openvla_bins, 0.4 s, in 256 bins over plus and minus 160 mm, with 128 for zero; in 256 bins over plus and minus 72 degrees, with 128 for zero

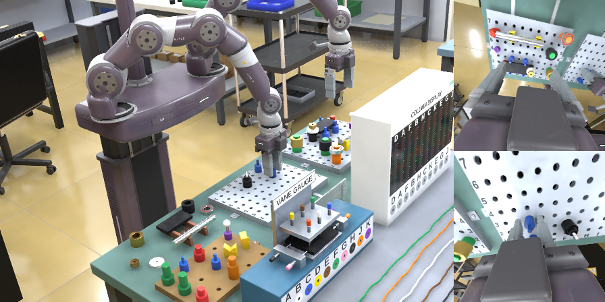R 138 54 1724, 8 88 46, -66 40 -63, 32. L 355 -195 1793, 9 89 46, -67 39 -63, 94. Base. Camera 892, -10 -89 -46

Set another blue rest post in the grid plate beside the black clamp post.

112 110 85 128 133 130 87 128 128 128 128 128 128 255 128 128 128
